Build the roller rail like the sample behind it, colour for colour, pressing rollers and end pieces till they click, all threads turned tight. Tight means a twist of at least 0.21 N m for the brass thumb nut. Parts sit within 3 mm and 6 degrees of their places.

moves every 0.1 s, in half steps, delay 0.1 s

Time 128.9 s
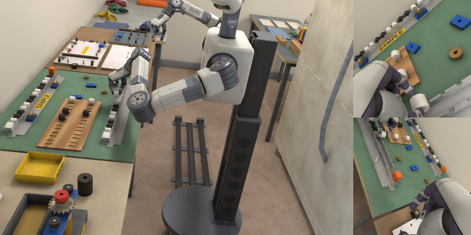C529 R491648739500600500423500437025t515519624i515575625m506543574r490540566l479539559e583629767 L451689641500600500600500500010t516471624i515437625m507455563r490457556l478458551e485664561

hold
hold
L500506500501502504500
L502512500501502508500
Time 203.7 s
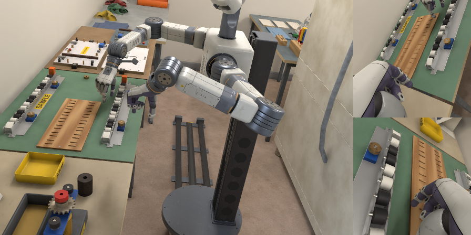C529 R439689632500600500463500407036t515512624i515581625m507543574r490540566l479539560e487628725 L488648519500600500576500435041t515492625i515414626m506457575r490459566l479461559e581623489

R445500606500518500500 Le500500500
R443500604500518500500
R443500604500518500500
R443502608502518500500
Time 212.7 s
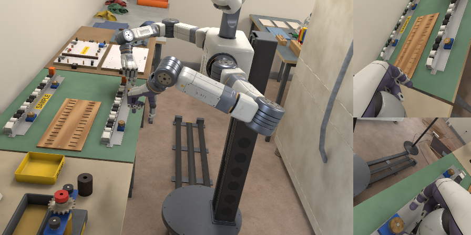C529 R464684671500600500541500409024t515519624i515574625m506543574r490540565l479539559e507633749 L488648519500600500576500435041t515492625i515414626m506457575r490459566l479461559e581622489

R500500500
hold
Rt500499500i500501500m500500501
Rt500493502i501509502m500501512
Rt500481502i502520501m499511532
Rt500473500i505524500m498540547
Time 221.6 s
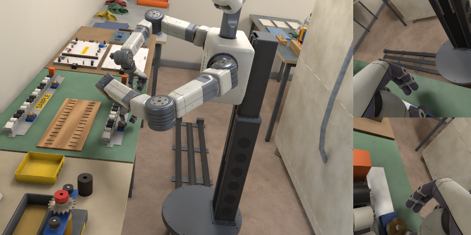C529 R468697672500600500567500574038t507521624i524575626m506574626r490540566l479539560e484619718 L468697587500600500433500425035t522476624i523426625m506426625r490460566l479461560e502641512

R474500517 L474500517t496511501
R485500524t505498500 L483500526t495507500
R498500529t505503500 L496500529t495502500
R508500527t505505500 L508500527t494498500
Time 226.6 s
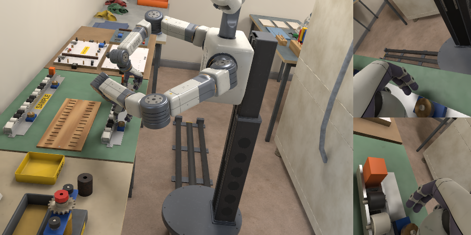C529 R465698677500600500567500574049t515511625i524575626m506574626r490540566l479539560e485619722 L464698592500600500433500425046t515487624i523426625m506426625r490460566l479461560e498642516

R530500512t500511500 L530500514t500490500
R534500502t498512499e505492509 L535500504t503488499
R533500488t495512499 L533500490t507489499
R527500474t493508499 L529502476t509491500
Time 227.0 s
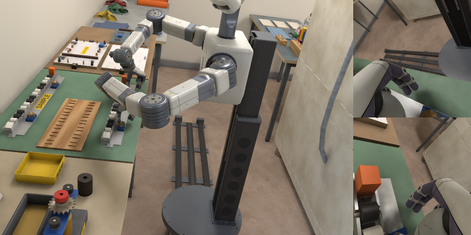C529 R469698680500600500568500573039t523520625i524575626m506574626r490540566l479539560e487618725 L469697595499600500433500426039t507480624i523426625m506426625r490460566l479461560e499642515

R516500466t491502500 L516504466t509497500
R501500464t490497500 L501504464t509503501
R488502467t491492501 L486504468t507507501
R477502475t494489501 L477504475t504510502
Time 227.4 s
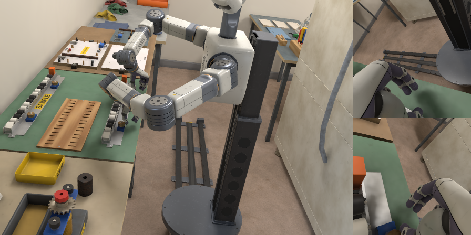C529 R472697674500600500568500574028t514531623i524575626m506574626r490540566l479539560e485619721 L472697589500600500433500426029t517470623i523426625m506426625r490460566l479461560e503642511

R470502486t498487501 L470504486t501512502
R469502498t500488501 L467502498t497512502
R472502502t503490501 L473500512t496508501
R477502495t505494501 L481500523t495505500
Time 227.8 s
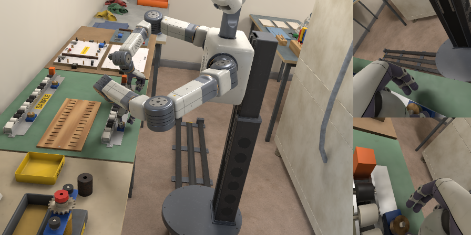C529 R467698672500600500568500574042t508518624i524575626m506574626r490540566l479539560e483620718 L466698587500600500433500426041t521482625i523426625m506426625r490460566l479461560e501642513

R487500490t505500501 L491500527t495502500
Rt504503500 L502500528t495499500
Rt503505500 L511500523t496495500
R500500500 L521500520t497493499e498494500
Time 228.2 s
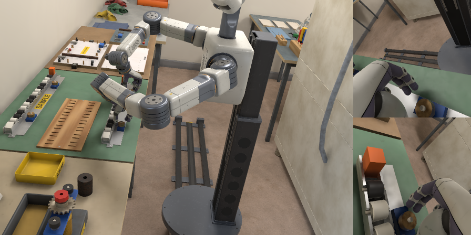C529 R464698671500600500568500574043t514517624i524575626m506574626r490540566l479539560e483620716 L464698592500600500433500426048t516489625i523426625m506426625r490460566l479461560e498643516

L532500514t498490499
L547500508t502487499
L549500490t507487499
L537502461t509489500
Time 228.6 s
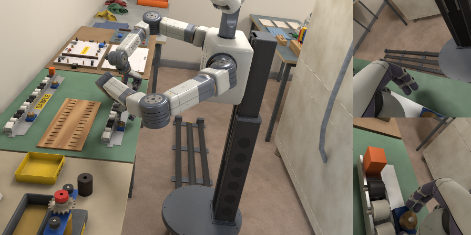C529 R464698671500600500568500574040t515519624i524575626m506574626r490540566l479539560e483620716 L471698595499600500433500426041t506482623i523426625m506426625r490460566l479461560e500642514

L507504445t509496500
L477502449t504502501
L457500467t502504501
L449500493t500505501
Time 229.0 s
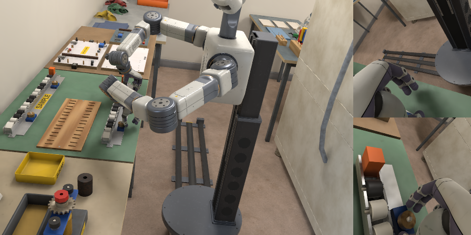C529 R464698671500600500568500574040t515519624i524575626m506574626r490540566l479539560e483620716 L470698585500600500433500426035t516476624i523426625m506426625r490460566l479461560e504641510

L457500508
L477500507t499502500
hold
hold
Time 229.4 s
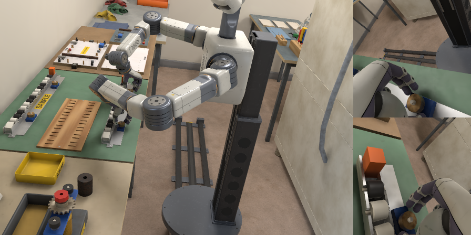C529 R464698671500600500568500574040t515519624i524575626m506574626r490540566l479539560e483620716 L463698586500600500433500426039t515480624i523426625m506426625r490460566l479461560e501642513

hold
hold
hold
hold
hold
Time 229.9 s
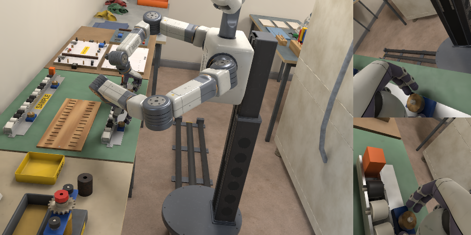C529 R464698671500600500568500574040t515519624i524575626m506574626r490540566l479539560e483620716 L464698586500600500433500426039t515481624i523426625m506426625r490460566l479461560e501642513

L498498500500484500500t500497500i500501500m500501500e507492491
L498498498500464500500t500492499i500503499m500504499r500500498l500500498
L498494496500440500500t500497500i500501500m500501500r500500499l500500499
L501490496500422500500t500493499i500504500m500504499r500500498l500500499
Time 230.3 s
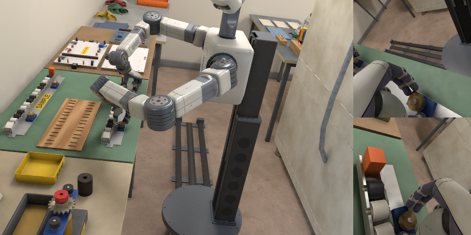C529 R464698671500600500568500574040t515519624i524575626m506574626r490540566l479539560e483620716 L463698586500600499452499412032t515476624i523428625m506428625r490460565l479461559e505641509

L502488498500412500500t500500501i500500501m500501500r500500501l500500501
L502490500500410500500t501494499i500503499m500504499r500500499l500500499e559478454
L500496502502412502500t500504501i501500500m500499501r500500501l500500501e553476461
L500498502502412502500i501500500
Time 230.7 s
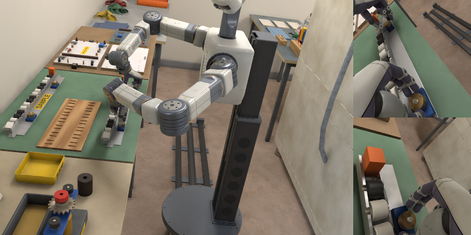C529 R464698671500600500568500574040t515519624i524575626m506574626r490540566l479539560e483620716 L463696585500600499513499401027t515473624i524430625m506431624r490460565l478461559e516637500

L500508502502422500500i500499501
L500516502502436500500t500502500
L500514502500460500500
hold
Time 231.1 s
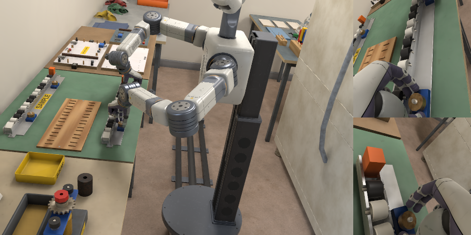C529 R464698671500600500568500574040t515519624i524575626m506574626r490540566l479539560e483620716 L464698586500600500554500416033t515477625i524429626m506429625r490460566l478461560e521637497

hold
hold
R498500498t500505500i500494500m500495500 Lt500494500i500506500m500505500
L498502498500504500500
R498500498500504500500i500494500m500494500 L498502498500510500500i500506500m500505500
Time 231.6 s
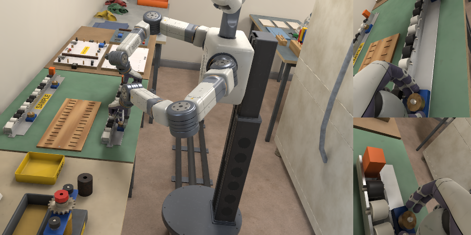C529 R464698671500600500568500574033t515522624i524570626m506571626r490540566l479539560e483620716 L463698586500600500555500416025t515474625i524433626m507433625r490460566l478461560e521637497

R498500498500510500500t500504500i500494500m500494500 L500500500500520500500t500498500i500504500m500505500
R498500500500528500500t500504500i500494500m500494500e503498506 L500500500500534500500t500501500i500502500m500503500
R500500500500544500500t500504500i500494500m500494500 L500502500500548498500t501487496i499508497m500506497r500500499l501500499
R500500500500554500500t500505500i500499500m500499500 L502502500500554498500t502473491i498515495m499511495r500500497l501500497
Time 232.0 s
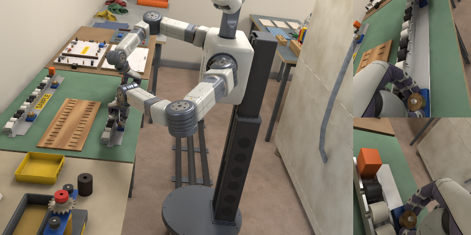C529 R464698671500600501580500561024t515526625i524565626m506566626r490540566l479539560e483621717 L463698586500600500535500406023t515473625i524434626m506436626r490460566l478461560e519637499

R500502498498556500500t501506499i499495499m500496498l500500499 L502500498500556500500t504464485i497519493m499515493
R500502498498556500500t502519494i498489496m500489495r500500497l500500498 L500500498500554500500r500500497
R500500500500556500500t503530488i497482493m499482492l501500497e509506523 L500500500500554500500i497520493m500515493r500500497l501500497e468504520
R500500498500554500500t504533486i497481493m499481492 L500500500500554500500t504467486
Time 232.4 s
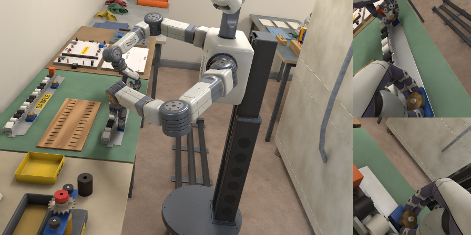C529 R464698671500600500597500525021t515528624i524563626m507565625r490540564l479539558e485623721 L463698586500600500497500400020t515470624i524435626m506436625r490460562l479461556e513639502

R500500498500554500500t504534486i497481493r500500497l501501497 L500500500500556500500r500500497
R500500498498556500500t504533486e516506532 L502500500500556500500r500500497l500500498
R500500500498556500500r500500497l500500498 L502500500500554500500
R500500500500556500500r500500497l500500498 L502500498500554500500
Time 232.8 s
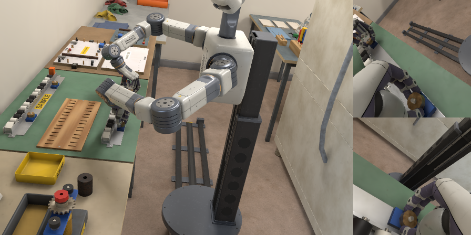C529 R464698671500600500599500485020t515529624i524563626m507565626r491540561l479540555e488624728 L463698586500600500459500409020t515471624i524435626m507436625r491460559l479461553e506640508

R500500498500554500500e521500536 L500500498500554500500r499499498l500499498e480504517
R500500498500554500500r500500497l500501498 L500500498498554500500
R500498500500556500500 L500500498498556500500
R500500500500556500500 L500500498498556500500
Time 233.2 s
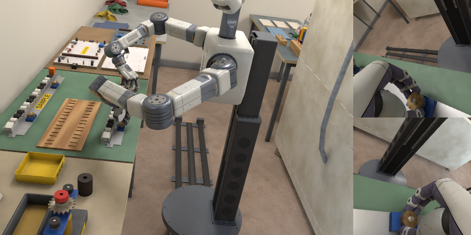C529 R464698671501600500586500448020t515529624i524563626m507565626r491540558l479540553e493625735 L463698586500600500428500431020t516471624i524435626m507436625r490459557l479460552e499641515

R500500500500554502500m499481491r499501499l500501498e529494537 L502500498500556500500r500498499l500499499
R500498498500556502500 L502500498498554500500
R500498498498556500500 L501500496498554500500e468488536
R500500500498556500500r500501499l500501499 L501500496498556500500t499467485l500499500
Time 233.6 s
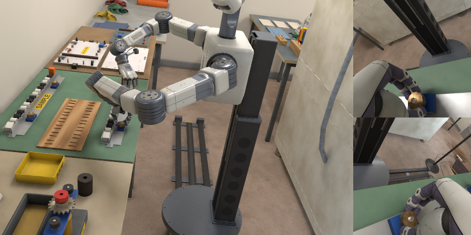C529 R464698671501600500559500419020t515529624i524563626m508565626r490541557l478541551e500624743 L463698587500600501407500463019t520470624i524435626m506438624r490457556l478459551e493641522

R500500500500552500500 L501500494500554500500
R500498500500540502500 L501498494500540500500t495467485m500512494
R498498498500528502500r500502499e516488514 L501498492498528500500
R498498498500520500500 L501498492498522500500t492467486
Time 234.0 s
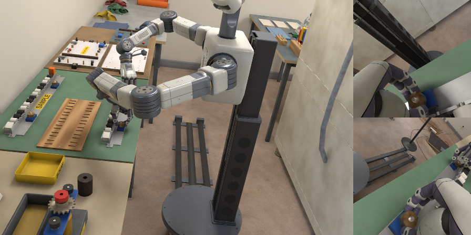C529 R464698671500600500533500406020t513529624i524563625m508565626r490542556l478542551e505623748 L463698587500600501400500492018t523470624i524435626m506437624r490457556l478458551e489640527

R498498498500518500500 L499500494498520500500
R498498498500518502500 L499500496498518500500t492467485m500513494e493490509
R498498500500518502500t508534486i497483494 L500500498498518500500
R498498498500518500500 L500500498500520502500t490467485i498518493e491480509
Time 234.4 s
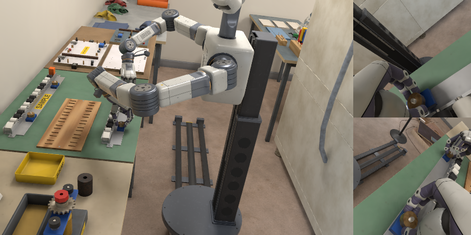C529 R464698671500600500521500402020t512529624i524562625m508565626r490543556l478542550e507622750 L463698586500600500400500504018t522470624i524436625m506438624r490457556l478458551e488639529

R496498499500518500500 L499500496500520502500
R498498500500518502500 L500500498500520500500t489468485e491478509
R500500500500500500500 L500500500500500500500e500500500
Rt510534485 Lt488467485i497517494
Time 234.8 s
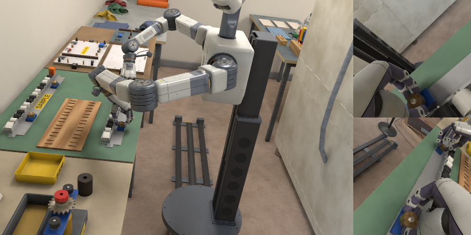C529 R464698671500600499512499401020t512529624i524562626m508565626r490543556l478542550e509622751 L463698586500600500401500513018t522470624i525437625m506437624r490457556l478458551e487636531

hold
L500500500t488467485
hold
Lt489468486i497516495m500513495
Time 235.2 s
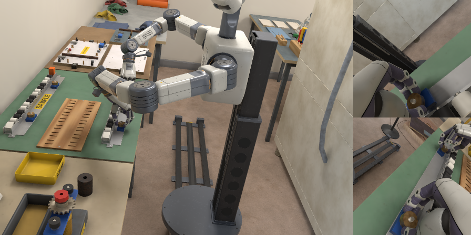C529 R464698671501600499514499401020t513529624i524562626m508565626r490543556l478542550e508622751 L463698586500600501400500510018t521470624i525437625m506437624r490457556l478458551e487637530

R500500498500510500500 Lt494485495i498508498m500506498
R498500498502528502500t511534485i497483493m497480490 L502500500t500501500i500499500m500500501e498488500
R498498498502542502500 Lt500502500i500498500m500498500e498486500
R498498500500552502500 L502498500t499504500i501496500m500495500e496484502
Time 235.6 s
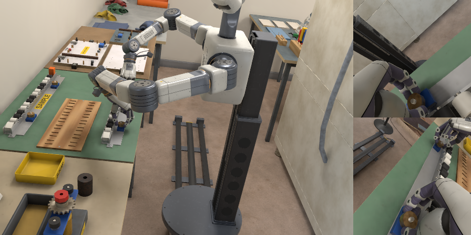C529 R464698671500600501499501400019t513529624i525562625m506564625r490543556l478542550e510620752 L464698586500600500401500510021t523472624i525435626m506436625r490457556l478458551e487635530

R498500500500556500500m500483492 L500480500t497510500i500489500m500489500r500501502l500501502e498478498
R498500500500556500500e517480510 L500454500t494511500i500491500m500490500r500503504l500501503e499472496
R498498500500556500500e518494512 L503422496t492511500i499494500m500494500r500502506l501502506e503448490
R498500500500558500500t515534485m499482492e518506512 L508402487t495503500r500501504l500501504e508424481
